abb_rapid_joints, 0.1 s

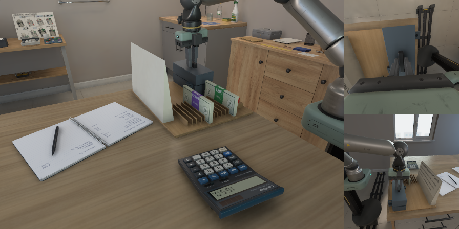R joints -102 -50 -107 82 -49 85 83, 481 -351 106, -6 -3 -100, -100 -3 6, 13. Torso joints 463. Base. Camera 913 375 350, -37 -79 -49, -90 44 -1
MoveAbsJ [-102.1,-49.5,-107.4,81.9,-49.2,85.5,83.0], vmax, fine, tool0;
g_MoveTo 13.4;
Set_torso [463.0];
Set_base [0.0,0.0,0.0];

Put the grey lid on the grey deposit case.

MoveAbsJ [-100.0,-49.6,-106.0,83.6,-48.6,83.0,82.9], vmax, fine, tool0;
g_MoveTo 0.3;
Set_base [0.0,0.1,0.0];
